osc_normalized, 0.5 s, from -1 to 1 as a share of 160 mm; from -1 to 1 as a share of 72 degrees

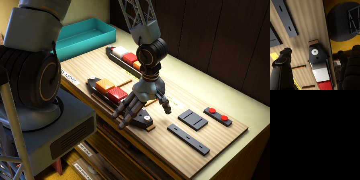R 479 -70 76, 1 0 -100, -90 43 -1, 152, tips 0 -92 176, 30 121 160, 0 90 178, -30 123 158. Base. Camera -221 -559 827, 63 50 -60, 64 -76 4

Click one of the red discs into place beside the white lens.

[0.147, -0.099, 0.117, 0.004, 0.006, 0.224, -0.66, 0.000, 0.095, -0.002, 0.000, 0.000, 0.000, 0.000, -0.108, -0.002, 0.000, 0.000, 0.000, 0.000, 0.000, 0.000]
